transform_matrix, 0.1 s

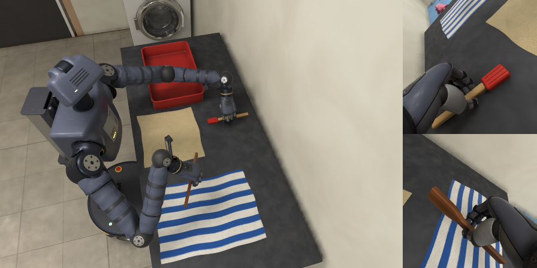R 459 -202 1003, 0 0 -100, 100 0 0, 7, tips 15 35 124, 21 59 125, 4 55 125, -12 52 121, -27 55 110. L 634 190 876, 1 0 -100, -12 99 0, 16, tips 15 -28 125, 21 -60 126, 4 -58 126, -12 -58 122, -28 -61 109. Base. Camera 474 -676 2082, 2 54 -84, 100 -3 1
right matrix: 0.005 1.000 0.003 0.459 1.000 -0.005 -0.003 -0.202 -0.003 0.003 -1.000 1.003; gripper: 0.007; thumb: 0.015 0.035 0.124; index: 0.021 0.059 0.125; middle: 0.004 0.055 0.125; ring: -0.012 0.052 0.121; little: -0.027 0.055 0.110
left matrix: -0.992 -0.124 0.006 0.634 -0.124 0.992 0.001 0.190 -0.006 0.000 -1.000 0.876; gripper: 0.016; thumb: 0.015 -0.028 0.125; index: 0.021 -0.060 0.126; middle: 0.004 -0.058 0.126; ring: -0.012 -0.058 0.122; little: -0.028 -0.061 0.109
base: 0.000 0.000 0.000

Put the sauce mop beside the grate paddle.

right gripper: 0.000; thumb: 0.014 0.050 0.119; index: 0.020 0.051 0.122; middle: 0.005 0.050 0.122; ring: -0.013 0.051 0.120
left matrix: -0.992 -0.124 0.006 0.634 -0.124 0.992 0.002 0.190 -0.006 0.001 -1.000 0.876; gripper: 0.000; thumb: 0.016 -0.039 0.122; index: 0.021 -0.053 0.124; middle: 0.004 -0.058 0.125; ring: -0.012 -0.053 0.122; little: -0.028 -0.054 0.109
